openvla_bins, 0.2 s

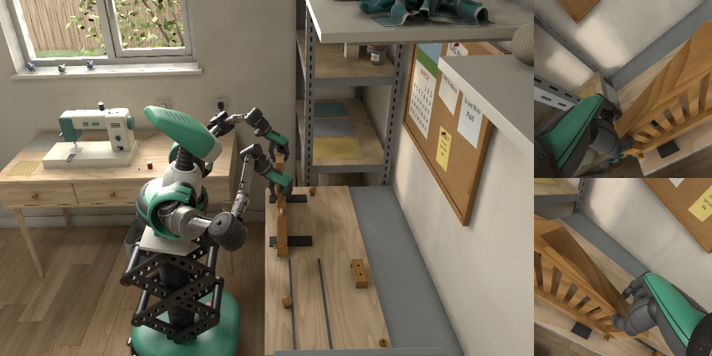R 56 71 1717, 3 86 51, 100 -3 -1, 18, tips 16 23 125, 16 66 126, 7 45 63, -10 43 56, -22 41 51. L 55 -82 2002, 3 86 51, -100 3 1, 17, tips 15 -24 125, 15 -68 126, 7 -45 63, -10 -42 56, -22 -42 51. Base. Camera 1185, -3 -85 -52

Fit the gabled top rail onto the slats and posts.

128 124 126 128 128 128 52 128 126 128 128 130 128 128 128 128 128 128 128 128 128 128 128 125 126 128 128 128 48 128 129 128 128 127 128 128 128 128 128 128 128 128 128 128 128 128 128
